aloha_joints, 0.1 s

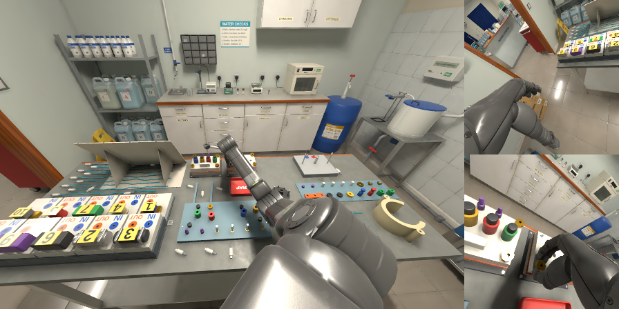R joints 25 30 9 83 -2 -87 43, 490 -539 74, -1 0 -100, 51 -86 0, 19, tips 17 30 124, 23 65 125, 5 64 124, -10 43 56, -22 42 51. L joints 66 105 -20 100 105 -98 4, 261 523 485, 0 0 -100, -100 0 0, 96, tips 15 12 123, 21 -106 124, 4 -106 125, -13 -107 122, -28 -104 102. Torso joints 384. Base. Head -48 38. Camera 48 -63 640, 53 -59 -61, -75 -67 0
[1.147, 1.841, -0.341, 1.740, 1.837, -1.704, 0.077, 1.00, 0.015, 0.012, 0.123, 0.021, -0.106, 0.124, 0.004, -0.106, 0.125, -0.013, -0.107, 0.122, -0.028, -0.104, 0.102, 0.439, 0.526, 0.150, 1.450, -0.033, -1.513, 0.744, 0.20, 0.017, 0.030, 0.124, 0.023, 0.065, 0.125, 0.005, 0.064, 0.124, -0.010, 0.043, 0.056, -0.022, 0.042, 0.051, 0.384, 0.000, 0.000, 0.000, -0.841, 0.655]

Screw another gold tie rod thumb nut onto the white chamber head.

[1.148, 1.842, -0.341, 1.741, 1.836, -1.703, 0.077, 1.00, 0.015, 0.012, 0.123, 0.021, -0.106, 0.124, 0.004, -0.106, 0.125, -0.013, -0.107, 0.122, -0.028, -0.104, 0.102, 0.339, 0.639, 0.200, 1.472, 0.350, -1.324, 0.310, 0.20, 0.016, 0.031, 0.123, 0.023, 0.064, 0.125, 0.005, 0.064, 0.124, -0.010, 0.043, 0.056, -0.022, 0.042, 0.051, 0.384, 0.000, 0.000, 0.000, -0.840, 0.655]
